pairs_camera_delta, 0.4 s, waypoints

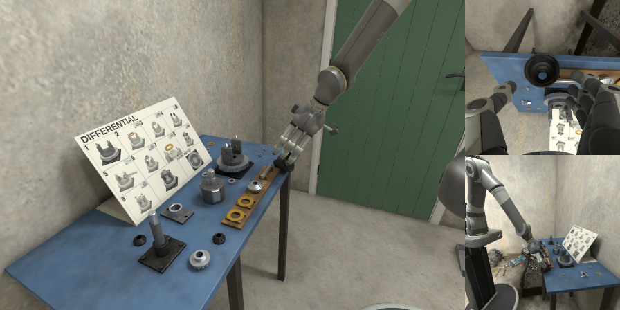R 209 -29 918, -35 69 63, -49 44 -75, 102, tips 0 -64 176, 30 62 178, 0 62 178, -30 62 178. Base. Camera 520, -7 -88 -47

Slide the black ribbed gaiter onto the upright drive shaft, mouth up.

position x=+6 y=+46 z=+26 rotation rx=+6.3 ry=-9.9 rz=+9.2 grip=+1 thumb thumb_x=+0 thumb_y=+0 thumb_z=+0 index index_x=+0 index_y=+0 index_z=+0 middle middle_x=+0 middle_y=+0 middle_z=+0 ring ring_x=+0 ring_y=+0 ring_z=+0 | base forward=+0 left=+0 turn_left=+0.0
